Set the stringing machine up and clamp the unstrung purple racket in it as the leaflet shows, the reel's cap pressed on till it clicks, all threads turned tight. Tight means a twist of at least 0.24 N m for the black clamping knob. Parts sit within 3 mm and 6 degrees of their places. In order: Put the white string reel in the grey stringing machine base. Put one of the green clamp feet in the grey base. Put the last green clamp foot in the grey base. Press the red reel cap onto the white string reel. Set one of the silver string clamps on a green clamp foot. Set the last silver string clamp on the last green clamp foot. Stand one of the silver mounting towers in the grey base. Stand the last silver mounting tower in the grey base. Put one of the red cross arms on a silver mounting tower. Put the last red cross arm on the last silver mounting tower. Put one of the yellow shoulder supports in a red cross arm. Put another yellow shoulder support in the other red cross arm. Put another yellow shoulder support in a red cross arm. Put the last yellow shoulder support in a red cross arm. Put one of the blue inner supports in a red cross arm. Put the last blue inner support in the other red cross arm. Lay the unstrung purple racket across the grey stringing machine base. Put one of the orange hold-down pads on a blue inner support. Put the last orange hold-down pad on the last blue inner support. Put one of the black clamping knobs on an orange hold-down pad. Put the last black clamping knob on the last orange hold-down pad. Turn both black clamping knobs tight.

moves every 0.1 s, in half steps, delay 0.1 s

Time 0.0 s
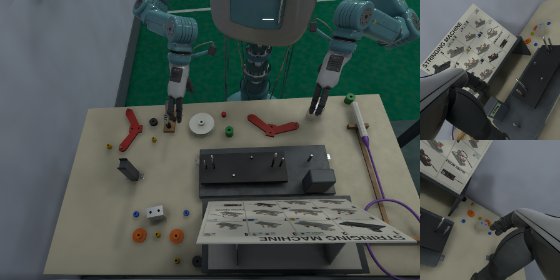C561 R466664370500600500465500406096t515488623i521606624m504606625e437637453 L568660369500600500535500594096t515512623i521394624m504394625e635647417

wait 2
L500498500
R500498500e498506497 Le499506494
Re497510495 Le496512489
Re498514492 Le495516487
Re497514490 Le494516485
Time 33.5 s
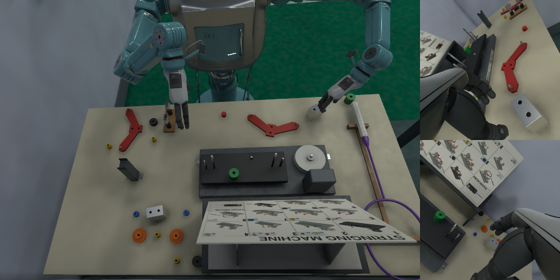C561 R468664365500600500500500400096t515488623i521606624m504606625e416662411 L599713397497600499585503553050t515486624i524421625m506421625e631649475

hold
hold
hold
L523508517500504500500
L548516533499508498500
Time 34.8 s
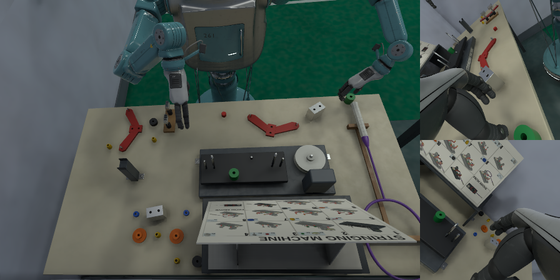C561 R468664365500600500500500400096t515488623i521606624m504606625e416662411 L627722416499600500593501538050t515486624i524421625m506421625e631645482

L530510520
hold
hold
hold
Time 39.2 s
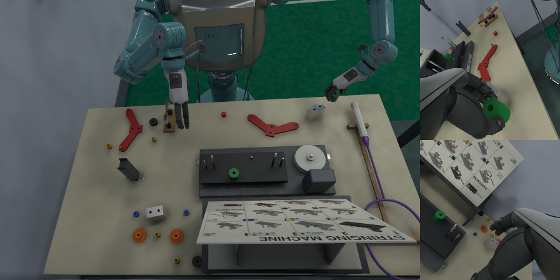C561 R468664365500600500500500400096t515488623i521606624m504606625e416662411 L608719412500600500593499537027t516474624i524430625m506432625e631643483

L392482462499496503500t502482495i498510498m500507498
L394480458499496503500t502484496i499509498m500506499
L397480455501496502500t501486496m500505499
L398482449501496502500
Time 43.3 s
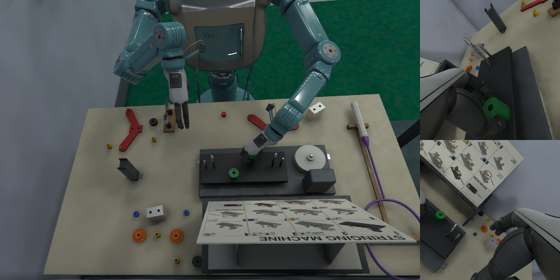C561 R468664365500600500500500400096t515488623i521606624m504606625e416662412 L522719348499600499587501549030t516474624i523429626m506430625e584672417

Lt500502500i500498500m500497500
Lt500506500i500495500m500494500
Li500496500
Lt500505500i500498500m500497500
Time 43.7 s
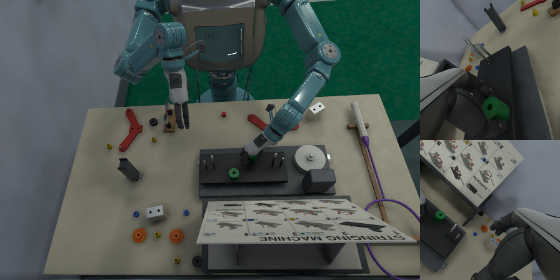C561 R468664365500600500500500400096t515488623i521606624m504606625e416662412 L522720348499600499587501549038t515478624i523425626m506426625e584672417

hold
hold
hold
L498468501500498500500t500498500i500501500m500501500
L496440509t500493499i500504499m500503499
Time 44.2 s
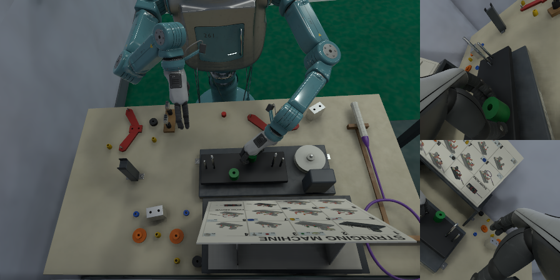C561 R468664365500600500500500400096t515488623i521606624m504606625e416662412 L522719348499600500587501549042t515482624i523424626m507424625e584672417

L484448541500496500500t500498500i500503500m500502500e531478506
L472478573500494500500t500496500i500503500m500502500e538494515
L464506591502494499500t501491499i500505499m500505499e538508522
L461518593502494499500t500500501i500501500m500501500e528514521
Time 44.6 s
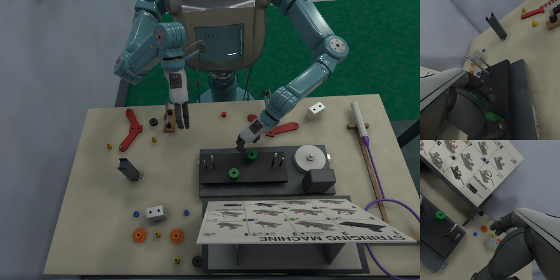C561 R468664365500600500500500400096t515488623i521606624m504606625e416662411 L517711358499600499585501553035t515477624i523428625m506427625e590668419

L460524596502494499500t500503500i500499500
L462524595501492502500t499506501
L462524595501492502500
L460524596502494499500
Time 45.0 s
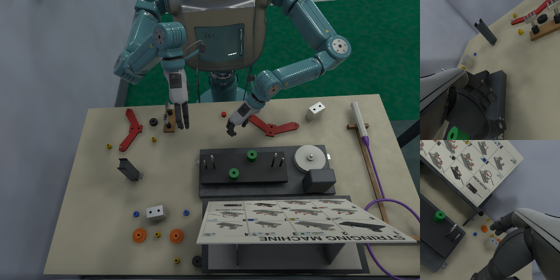C561 R468664365500600500500500400096t515488623i521606624m504606625e416662411 L509716379499600499582501557035t515478624i523428625m507428625e595672423

L460524596502494499500
L461524593502494499500
L463524590502494499500
L465526584502494499500
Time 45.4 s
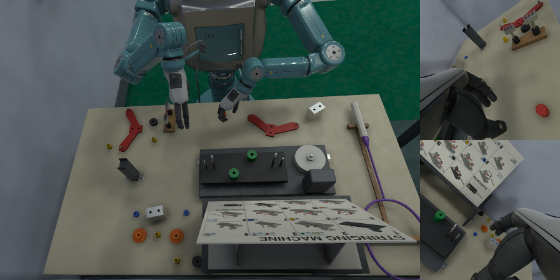C561 R468664365500600500500500400096t515488623i521606624m504606625e416662411 L501721398500600499579500561036t515479625i523428625m507428625e593679425

L473538563500494500500e478536510
L485546538500496500500
L494532517
hold
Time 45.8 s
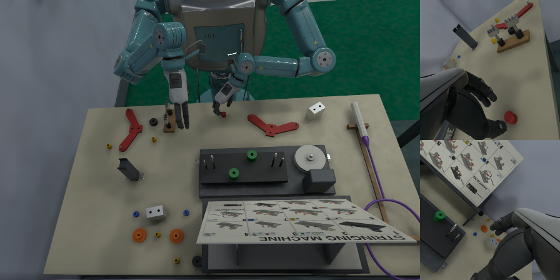C561 R468664365500600500500500400096t515488623i521606624m504606625e416662412 L496728410500600500577500564036t515479625i523428625m507428625e588687427

hold
hold
L501524497500498500500t500497500
L501548497t500493499i500502500m500502500
L500552500t500498500
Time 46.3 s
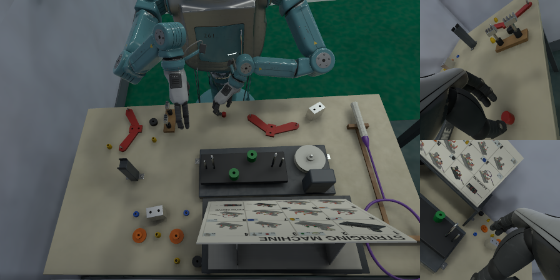C561 R468664365500600500500500400096t515488623i521606624m504606625e416662412 L496731410500600500577500564036t515478625i523428625m507427625e588689428

L500540500t500496499
L498522501t501493498i500503499m500504499
L500508500t500501500i500501500m500501500
hold
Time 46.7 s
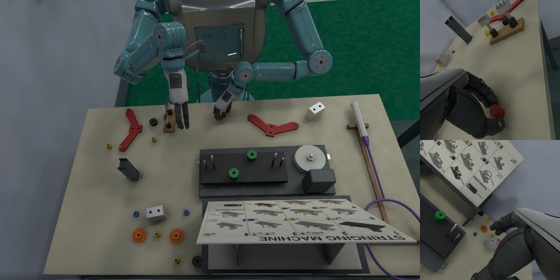C561 R468664365500600500500500400096t515488623i521606624m504606625e416662412 L496739410500600500577500564028t515473624i523430625m506430625e588692431

Lt499502502i500500501m500501501
Lt500494500i500506500m500507500
Lt500493500i500508500m500508500
Lt501492498i500505499m500504499
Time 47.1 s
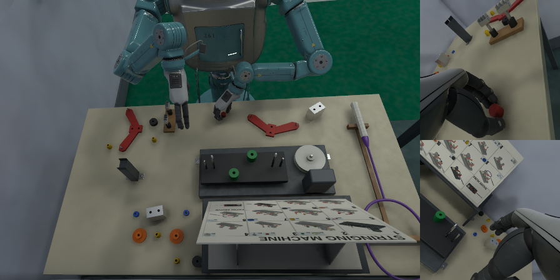C561 R468664365500600500500500400096t515488623i521606624m504606625e416662412 L496739410500600500577500564026t515473625i523432626m506433625e588692431

Lt500499500i500501500m500501500
Li500501500m500501500
Lt501490497i499507498m500507498
Lt502478492i498513496m499511495
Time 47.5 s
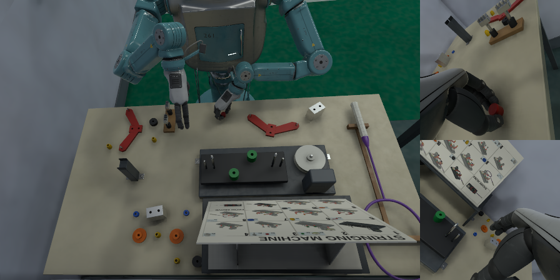C561 R468664365500600500500500400096t515488623i521606624m504606625e416662412 L496739410500600500577500564018t515469624i524436625m507437625e588692431

Lt503472488i498514495m499513494
hold
Lt503474489i498514495
Lt503475490
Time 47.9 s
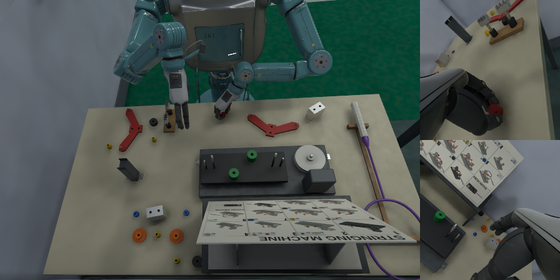C561 R468664365500600500500500400096t515488623i521606624m504606625e416662412 L496739410500600500577500564013t515466623i524438625m506439624e588692431

hold
Lt503476490
L507484496t503477491i498513496
L516456488t502478492m500511496
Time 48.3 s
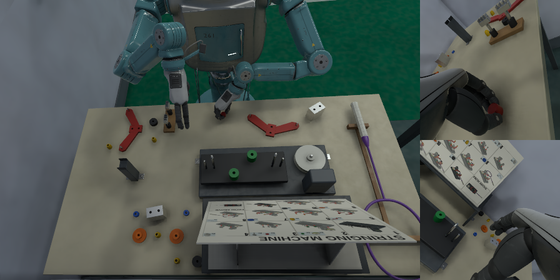C561 R468664365500600500500500400096t515488623i521606624m504606625e416662412 L496739410500600500577500564013t515466623i524438625m506439624e588692431

L536444471
L562456451t502479492i498512496e556446498
L579468437t503479492i498511496m499510495e569442509
L586474433t503480493m499509496e568444519
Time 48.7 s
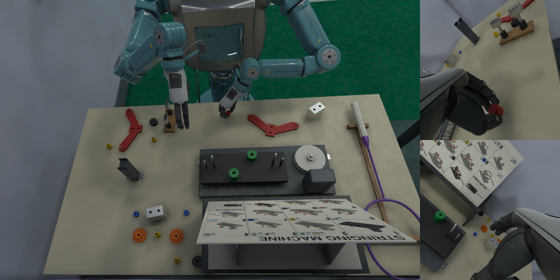C561 R468664365500600500500500400096t515488623i521606624m504606625e416662412 L503730404500600500577500564013t515467624i524438625m507439625e595685430

L587476430t503481494i498510497e561450523
L585478431498500501500t503482494e552454523
L586478433
L586478433
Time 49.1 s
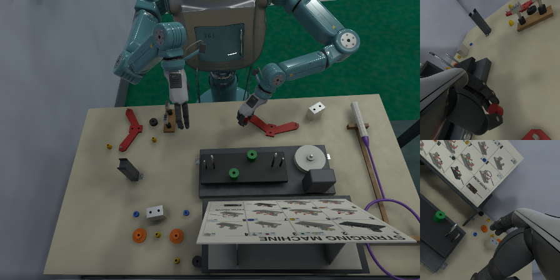C561 R468664365500600500500500400096t515488623i521606624m504606625e416662411 L524724388500600499577501564013t515467624i524438625m506439625e610672436

L586476433t502483494i498510497m500508497
L585476431
L585478431
L586478433498500501500
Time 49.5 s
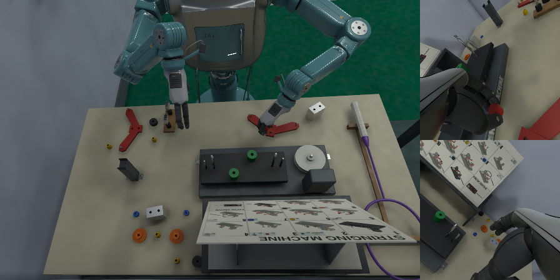C561 R468664365500600500500500400096t515488623i521606624m504606625e416662411 L540720376499600499577501564013t515467624i524438625m507439625e614667438

L586478433
L586478433
L585478434
L583478435
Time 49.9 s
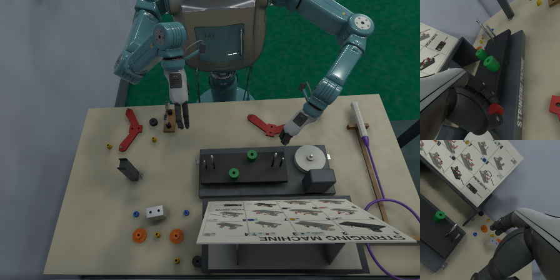C561 R468664365500600500500500400096t515488623i521606624m504606625e416662411 L558715362498600499577502564013t515467624i524438625m507439625e614664438

L575480442
L564482450
L543488467
L521494484
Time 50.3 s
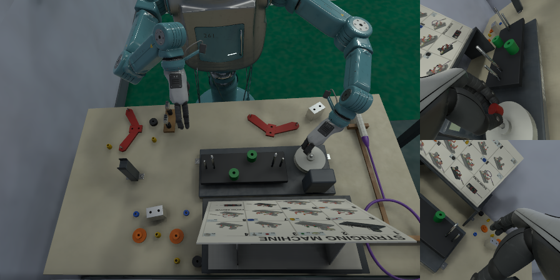C561 R468664365500600500500500400096t515488623i521606624m504606625e416662411 L574711350498600499577502564013t515467624i524438625m507439625e610663433

L504500495
hold
hold
L500516500498500501500e502498499
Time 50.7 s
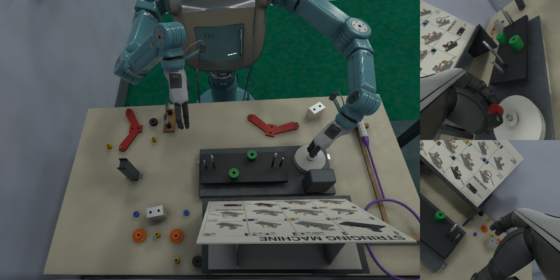C561 R468664365500600500500500400096t515488623i521606624m504606625e416662411 L577710348499600498577502564013t515467624i524438625m507439625e609663431

L502530499499500503500e497506499
L502532499
L499526498
L500518500
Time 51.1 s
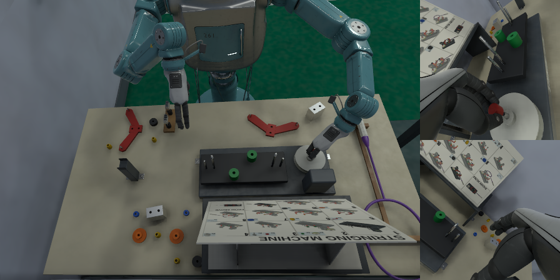C561 R468664365500600500500500400096t515488623i521606624m504606625e416662412 L577715347497600498577503564013t515467624i524438625m507439625e609664431

L500512500
L500510500
L500510500
hold
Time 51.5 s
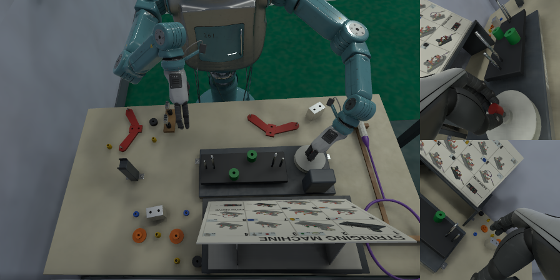C561 R468664365500600500500500400096t515488623i521606624m504606625e416662412 L577718347497600498577503564013t515467624i524438625m507439625e608665431

hold
hold
L500506500
L500512500
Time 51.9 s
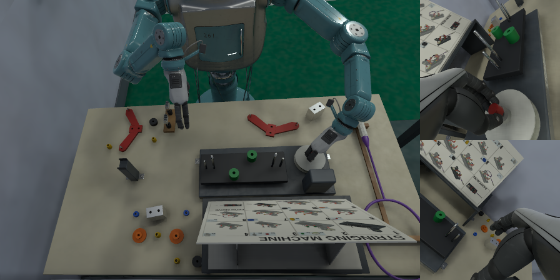C561 R468664365500600500500500400096t515488623i521606624m504606625e416662412 L577719347498600498577503564013t515467624i524438625m507439625e608666431

L500516500
L500516500
L500518500
L500522500
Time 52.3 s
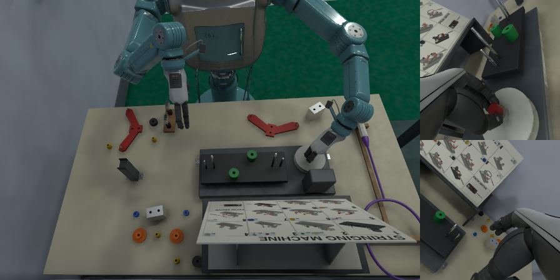C561 R468664365500600500500500400096t515488623i521606624m504606625e416662412 L576721347497600498577504564013t515467624i524438625m507439625e608667431

hold
hold
L503512501t503481493i498510496m499508496
L503504501
L502500499
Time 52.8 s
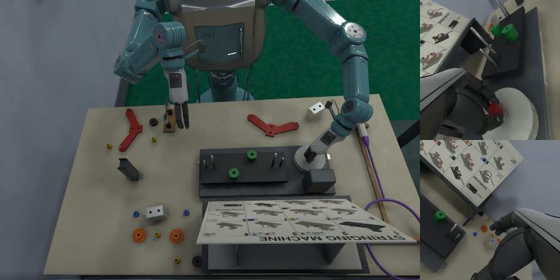C561 R468664365500600500500500400096t515488623i521606624m504606625e416662412 L576722347497600498577504564013t516467624i524439625m506440624e607667431

L502494499t502479492i498511496m500509496
Lt502477492i498512496
hold
L500494500
Lt502479492
Lt502480493
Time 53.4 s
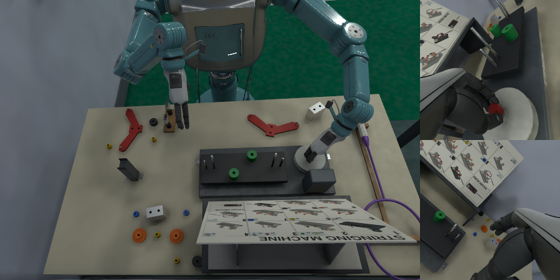C561 R468664365500600500500500400096t515488623i521606624m504606625e416662412 L577721347498600498577503564013t516467624i524438625m507439625e608667431

Lt501490497i499506498m499505498
L500496500t500499500i500500501m500501500
Lt500501500i500499500m500499500
Lt500501500i500498500m500498500
Lt500501499i500498499m500498499
Lt500502499i500497499m500497499
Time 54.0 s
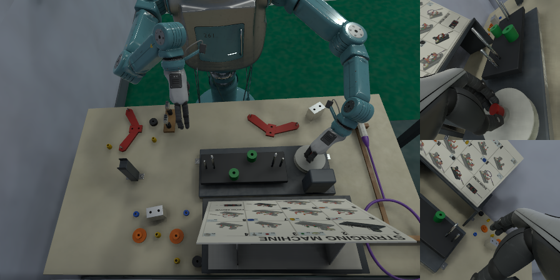C561 R468664365500600500500500400096t515488623i521606624m504606625e416662412 L577721347498600498577503564018t515469624i524436626m507438625e608667431

Lt500506500i500495500m500494500
Li500496500
Li500498501
hold
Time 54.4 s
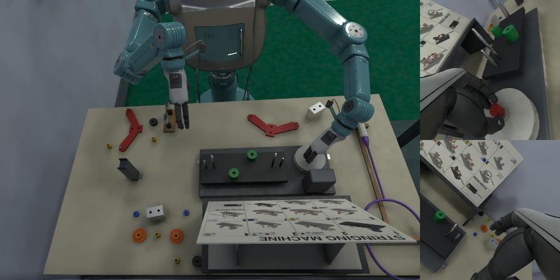C561 R468664365500600500500500400096t515488623i521606624m504606625e416662412 L577720347497600498577503564027t515474624i524431625m507432625e608667431

Li500501500
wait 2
L495468503500502500500i500499500
L482440508500504500500
L451446523500508500500
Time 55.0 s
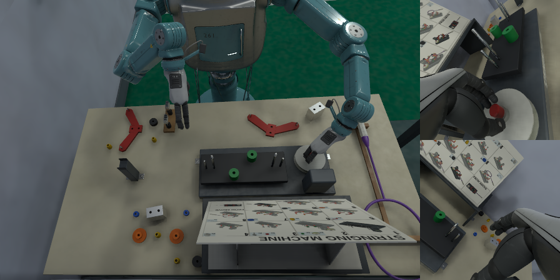C561 R468664365500600500500500400096t515488623i521606624m504606625e416662412 L576719348497600498577503564029t515475624i524432625m507431625e608666432

L422474537500512500500e510488506
L405492544502514499500e506492503
L402496546500514500500
L403500548501514502500
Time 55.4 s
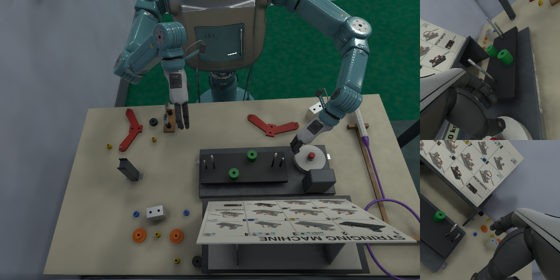C561 R468664365500600500500500400096t515488623i521606624m504606625e416662412 L562711354498600498582503558029t515475624i524431625m507431625e610663433

L403500548501514502500
L403500548500514500500
L400502547500514500500
L402502546500514500500
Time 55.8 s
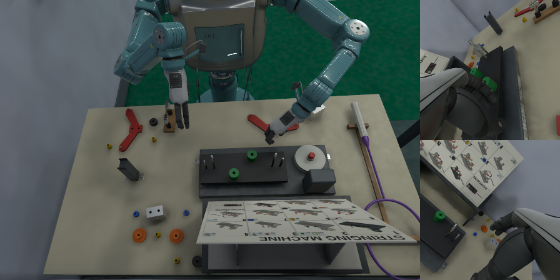C561 R468664365500600500500500400096t515488623i521606624m504606625e416662411 L541711364498600498587503549029t515475624i524431625m507431625e608664431

L402500546502514499500e465502471
L402500546502514499500e462500469
L400500547500514500500
L401500549500514500500
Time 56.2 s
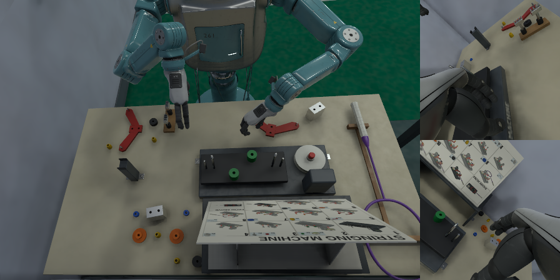C561 R468664365500600500500500400096t515488623i521606624m504606625e416662411 L520711374499600499592502540029t515475624i524431625m507431625e601665425

L402500546500514500500
L402500546501514502500
L403500548501514502500
L403500548500514500500e431502470
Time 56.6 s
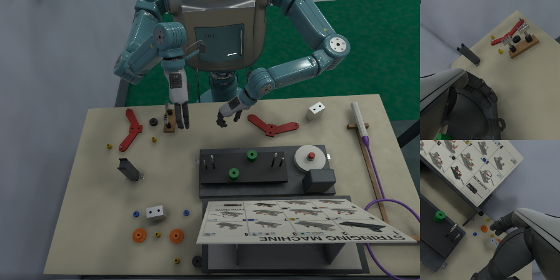C561 R468664365500600500500500400096t515488623i521606624m504606625e416662411 L499711383499600499595501531029t515475624i524431625m507431625e589667418

L402500546500514500500
L402500546500514500500
L402500546500514500500
L403500548500514500500
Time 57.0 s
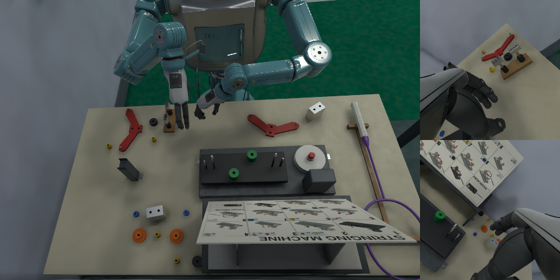C561 R468664365500600500500500400096t515488623i521606624m504606625e416662411 L479711393499600500598501521029t515475624i524431625m507431625e573668412

L403500548500512500500
L403500548500512500500
L402500546500514500500e407490502
L404500545500514500500e410470503
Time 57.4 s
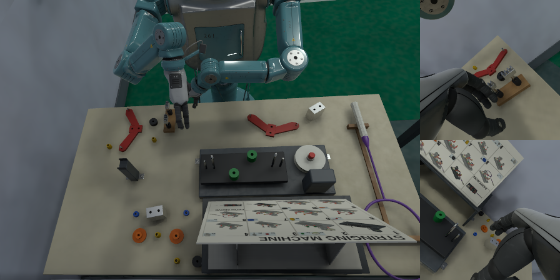C561 R468664365500600500500500400096t515488623i521606624m504606625e416662411 L458711403500600500599500511029t515475624i524431625m507431625e554669410

L409500542498512501500e413472508
L422500537498510501500e424488515
L439500530501510502500e439498518
L464500518
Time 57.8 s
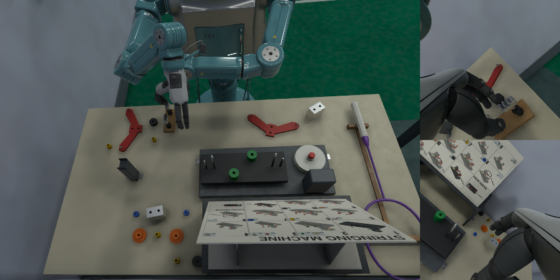C561 R468664365500600500500500400096t515488623i521606624m504606625e416662411 L439712412500600500600500502029t515475624i524431625m507431625e535665412

hold
hold
hold
L500520500500502500500t500499500i500501500m500501500
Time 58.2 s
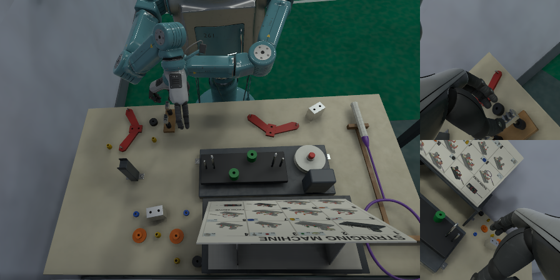C561 R468664365500600500500500400096t515488623i521606624m504606625e416662412 L434712414500600500600500500029t515475624i524431625m507431625e531665413

L500540500t500493499i499504499m500503499
L502548499t500499500i500501500m500501500
L502544499t500493499i500504499m500503499
L501538502t500502501i500500501m500500501
